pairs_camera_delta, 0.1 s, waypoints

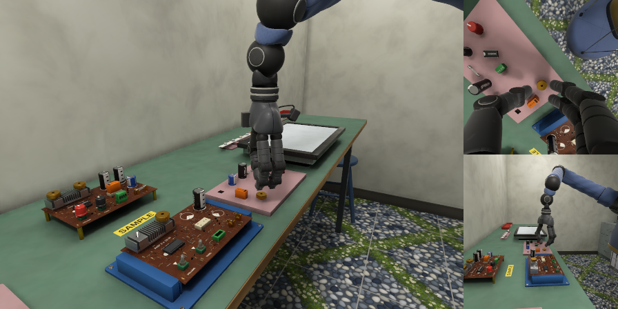R 71 51 633, 1 95 32, 23 31 -92, 31, tips 0 -28 177, 15 26 178, -15 26 178. Camera 311, -1 -95 -31

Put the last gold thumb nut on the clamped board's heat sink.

position x=-1 y=+16 z=+6 rotation rx=+0.0 ry=+0.4 rz=+0.8 thumb thumb_x=+0 thumb_y=+0 thumb_z=+0 index index_x=+0 index_y=+1 index_z=+0 middle middle_x=+0 middle_y=+0 middle_z=+0
